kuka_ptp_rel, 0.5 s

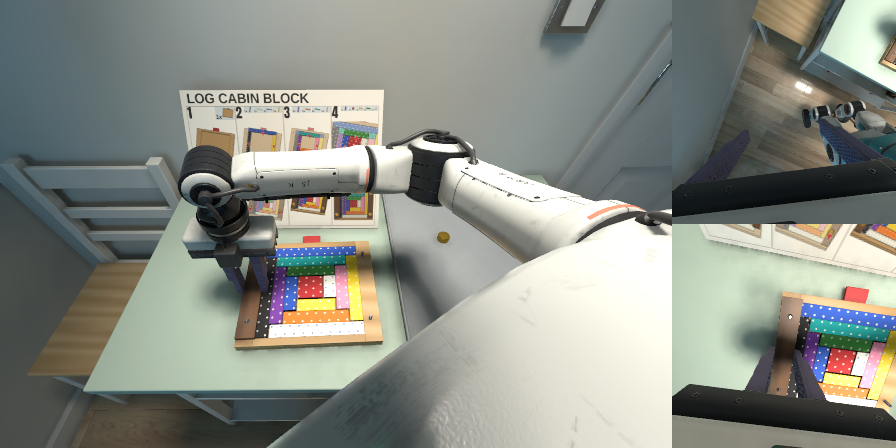R joints 68 23 -77 92 -110 95 99, 461 -74 36, 0 0 -100, -53 -85 0, 33. L joints 33 120 -10 124 126 -96 25, 260 402 307, 0 0 -100, 0 -100 0, 128. Torso joints 357. Base. Head -34 48. Camera 135 -45 524, 55 -38 -74, -56 -83 0

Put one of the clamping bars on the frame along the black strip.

R: PTP_REL {A1 0.09, A2 -0.42, A3 -0.20, A4 -0.61, A5 0.08, A6 0.29, A7 -0.13}
R: GRIP(47.8)
